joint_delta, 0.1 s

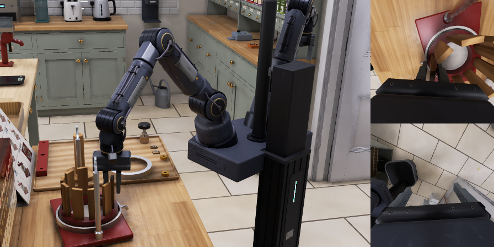R joints 51 -5 -13 90 -10 76 -63, 182 -566 1167, 0 0 -100, 0 -100 0, 110. L joints 84 24 -20 86 15 52 34, -3 672 974, 0 1 -100, 61 79 0, 24. Torso joints 590. Base. Camera -1118 1427 1704, 68 -64 -36, -68 -73 3

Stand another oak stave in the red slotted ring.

L497493498500497506503500 B500500500
